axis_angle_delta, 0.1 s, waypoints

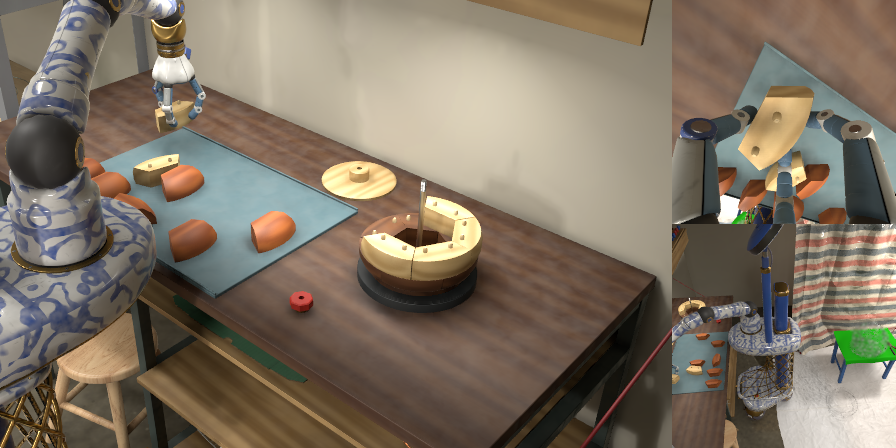R 581 355 88, 0 0 -100, 4 -100 0, 54, tips 0 -42 147, 26 17 145, -27 17 145. Base. Camera -466 -1073 918, 63 56 -54, 67 -74 1

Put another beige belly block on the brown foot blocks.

position: 1.6 -13.8 2.9; rotation: 0.01 0.00 1.00 25.0; gripper: 3.9; thumb: 0.0 1.9 -0.5; index: -0.4 -1.4 -0.3; middle: 0.6 -1.3 -0.4
base: 0.0 0.1 0.0
